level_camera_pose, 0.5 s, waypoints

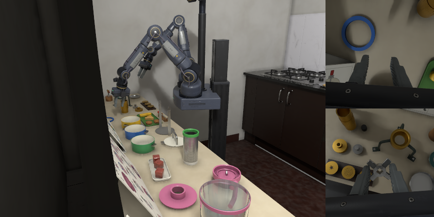R -192 347 1918, -45 83 -31, -65 -7 76, 33. L -305 465 1528, -24 96 13, 82 13 56, 38. Base. Camera 572, -1 31 95, 100 3 0
R452587730455583469435493576033 L424616632476596513582513556038 B500500500

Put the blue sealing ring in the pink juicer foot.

R454579749447577465444499583026 L405632633496600502589503546038
